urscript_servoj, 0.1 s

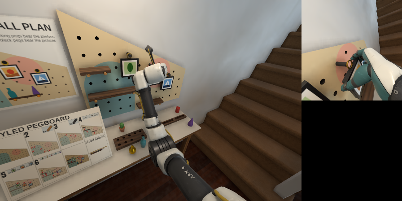R joints 61 9 88 -30 -74 90, 692 -397 432, 90 -2 -43, 5 -99 16, 89, tips 15 -6 125, 21 90 126, 4 105 125, -13 103 122, -27 93 108. Torso joints 248. Base. Head -30 27. Camera 133 -49 645, 71 -44 -55, -49 -87 6
servoj([1.0602, 0.1609, 1.5365, -0.5273, -1.2989, 1.5730])
rq_move(20)
set_thumb([0.015, -0.006, 0.125])
set_index([0.021, 0.090, 0.126])
set_middle([0.004, 0.105, 0.125])
set_ring([-0.013, 0.103, 0.122])
set_little([-0.027, 0.093, 0.108])
set_torso([0.248])
set_base([0.000, 0.000, 0.0000])
set_head([-0.5180, 0.4723])

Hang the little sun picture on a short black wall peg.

servoj([1.0844, 0.1623, 1.4827, -0.5112, -1.2673, 1.5753])
rq_move(51)
set_thumb([0.013, -0.001, 0.126])
set_index([0.021, 0.094, 0.126])
set_middle([0.005, 0.095, 0.126])
set_ring([-0.012, 0.102, 0.122])
set_base([0.000, 0.000, -0.0001])
set_head([-0.5166, 0.4732])
